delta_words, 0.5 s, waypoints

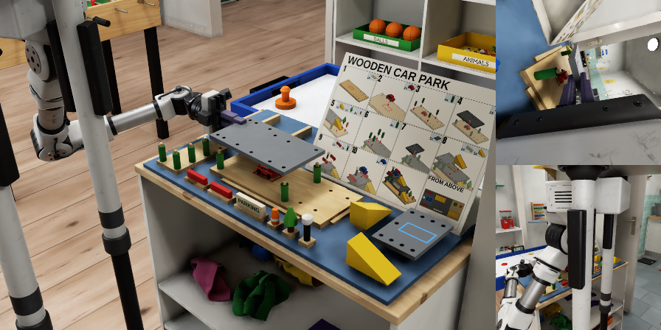R -46 650 1374, 73 4 -68, 3 -100 -3, 10. Base. Camera 757, -2 49 87, 100 4 0

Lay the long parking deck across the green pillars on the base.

R right 3 down 12 near 16 tipnear 1 close 9
